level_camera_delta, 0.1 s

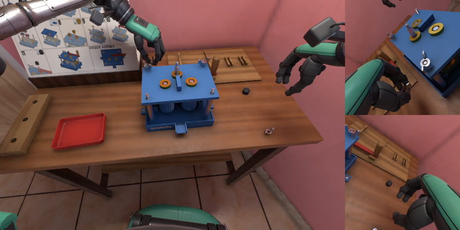R 285 275 287, -1 100 0, 7 0 100, 28, tips 15 25 124, 24 68 125, 7 68 125, -10 40 66, -22 39 59. L -77 323 468, 5 100 -1, -99 5 15, 10, tips 15 -35 124, 24 -59 125, 6 -59 125, -10 -41 58, -21 -40 53. Base. Head 6 46. Camera 1266, -1 81 58, 100 2 0

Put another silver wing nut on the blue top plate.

R500500500500500500501t500500500m500500500r500500500l500500499 L501452474500492500490t501488496i498505498m500504498r499499498l500499498 B500500500
